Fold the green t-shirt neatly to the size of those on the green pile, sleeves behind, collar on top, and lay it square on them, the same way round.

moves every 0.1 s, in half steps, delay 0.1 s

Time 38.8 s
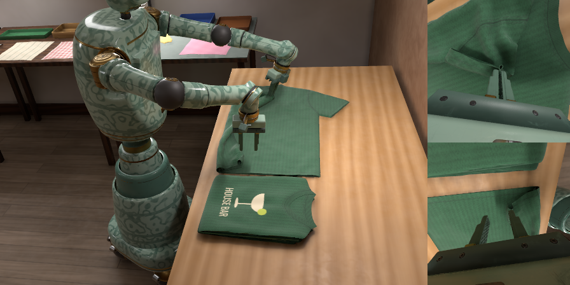C534 R509729577496600501400496507041e454648540 L541738694466594506566519572004e491669711

R471548520499512494500
R479542515499510494500
R488536509500508496500
R492530505
R496524502500500500500
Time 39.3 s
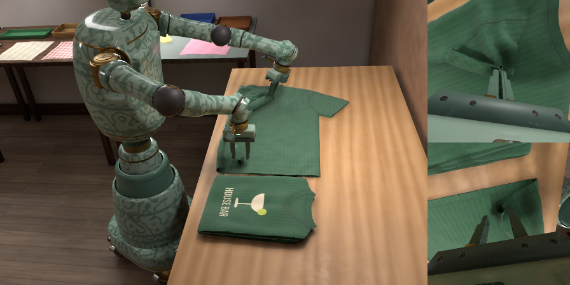C534 R503740581500600500401500516041e453653540 L541738694467594506566519572004e491669711

R499518502
R499512502
R498508499
R498506499
R500504500
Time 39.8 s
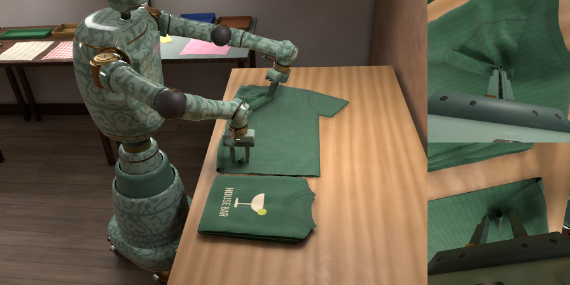C534 R503745581500600500401500516041e454655541 L541738694467594506566519572004e491669711

R499502502
hold
hold
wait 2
R500498500500500500495
hold
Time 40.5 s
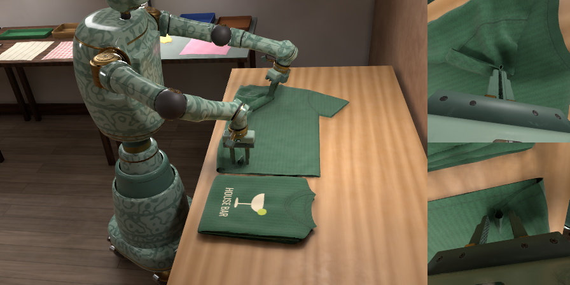C534 R503746581500600500401500516041e454656541 L541738694467594506566519572004e491669711

hold
hold
R500500500500500500494
hold
hold
